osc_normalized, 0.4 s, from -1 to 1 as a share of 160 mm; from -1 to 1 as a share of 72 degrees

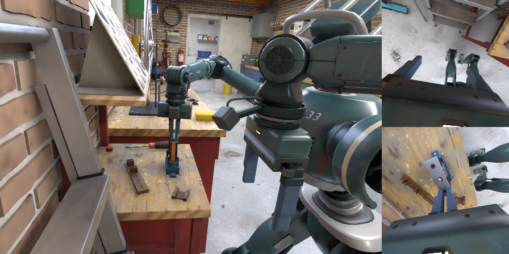R 426 -209 143, 0 0 -100, -98 18 0, 7. L 321 266 227, 0 0 -100, 0 -100 0, 110. Base. Camera 491 575 444, -15 -94 -32, -99 13 6

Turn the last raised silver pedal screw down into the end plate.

[0.001, 0.002, -0.001, 0.000, 0.001, 0.153, 0.59, 0.000, 0.000, 0.000, 0.000, 0.000, 0.000, -1.00, 0.000, 0.000, 0.000]
